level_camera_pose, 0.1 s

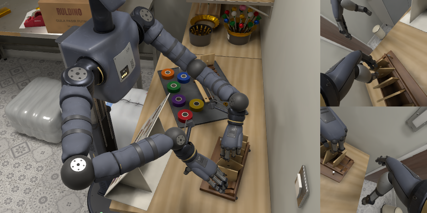R 115 959 618, 0 100 0, 92 0 -38, 96, tips 15 -23 117, 21 117 118, 4 118 119, -12 118 115, -28 114 95. L 224 1025 772, 9 100 -4, 39 0 92, 13, tips 15 -32 125, 24 -60 125, 7 -61 125, -10 -40 66, -21 -39 60. Base. Camera 1170, -3 69 72, 100 4 0
R529740404500600500592500462096t500500500i500500500m500500500r500500500l500500500 L556756443509600496539500592013t500500500i500500500m500500500r500500500l500500500 B500500500

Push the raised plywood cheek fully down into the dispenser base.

R529740405i500499500l499501499 L556760443508600496540501592003t500494500i500505500m500505500r500499499
